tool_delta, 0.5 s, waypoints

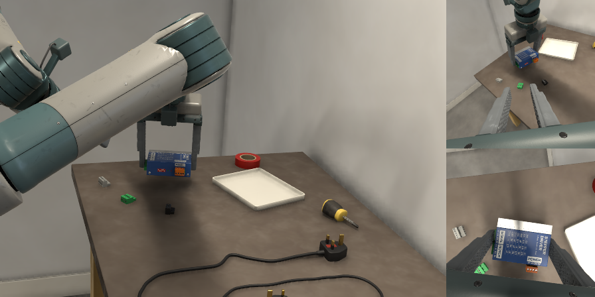R -83 551 1350, -1 97 24, 100 0 3, 101. L -208 421 1127, 32 60 73, 91 0 -41, 37. Camera 612, 2 35 93, 100 -7 0

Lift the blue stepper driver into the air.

R467432434493487540490 L521499563500500500500
